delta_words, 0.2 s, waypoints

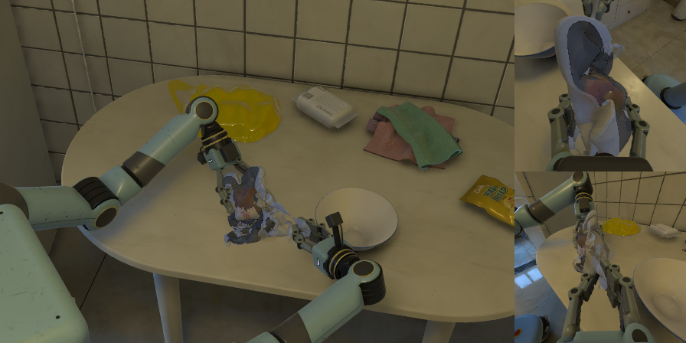R 99 1100 1013, -51 24 82, 85 1 53, 2. L -17 1138 1128, 44 72 -54, -78 0 -63, 69. Camera 1234, 1 68 73, 100 -1 0

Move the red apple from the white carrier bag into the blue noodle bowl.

R right 5 near 8 tipaway 0 open 4 L right 0 close 8
